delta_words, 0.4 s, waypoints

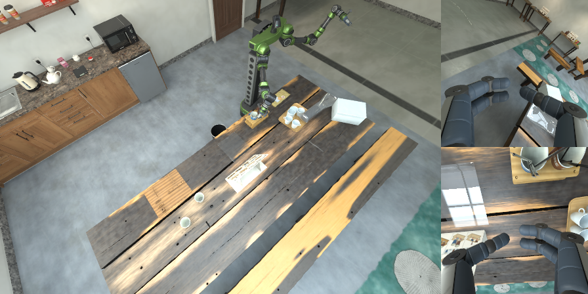R 320 1510 1102, 1 100 0, 77 -1 64, 14, tips 0 -16 129, 12 15 131, -12 15 131. L 1334 1252 2086, 75 51 -42, -25 -37 -89, 14, tips 0 16 129, 12 -15 131, -12 -15 131. Base. Camera 1850, -6 89 46, 100 6 0

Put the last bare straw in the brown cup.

R left 1 down 2 near 2 tipaway 0 open 1t500499500i500500500m500500500 L left 1 up 1 near 2 tipaway 0 open 1t500501500i500500500m500500500 B529387570
